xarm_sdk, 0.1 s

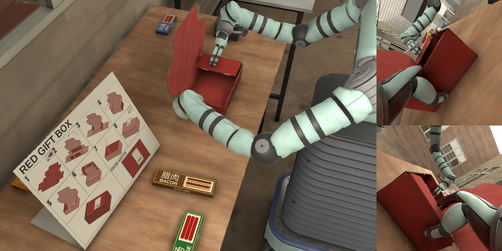R 568 -106 77, 19 41 -89, -8 91 41, 55, tips 13 6 104, 18 74 106, 4 73 105. L 571 131 20, 20 -18 -96, 3 98 -18, 7, tips 13 -29 103, 17 -49 103, 3 -49 104. Base. Camera 249 1127 1033, 23 -66 -72, -94 -33 0
right.set_servo_cartesian([568.1, -105.5, 76.6, 155.5, 11.8, 179.5])
right.set_gripper_position(585)
right.move_thumb(12.8, 5.5, 104.5)
right.move_index(17.9, 73.8, 105.5)
right.move_middle(3.7, 73.3, 105.0)
left.set_servo_cartesian([570.7, 131.4, 19.8, -169.6, 11.5, -179.8])
left.set_gripper_position(77)
left.move_thumb(12.6, -28.7, 103.3)
left.move_index(17.4, -48.7, 103.4)
left.move_middle(3.2, -48.6, 104.1)
base.move(0.0, 0.0, 0.0)

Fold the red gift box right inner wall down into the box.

right.set_servo_cartesian([571.1, -104.7, 74.6, 155.7, 11.7, 179.4])
right.set_gripper_position(577)
right.move_thumb(12.8, 5.8, 104.4)
right.move_index(17.7, 72.3, 105.8)
right.move_middle(3.8, 73.9, 105.0)
left.set_servo_cartesian([571.2, 132.5, 1.2, -169.9, 12.0, -180.0])
left.set_gripper_position(6)
left.move_thumb(13.5, -32.7, 102.3)
left.move_index(17.4, -47.7, 104.1)
left.move_middle(3.2, -47.9, 103.9)
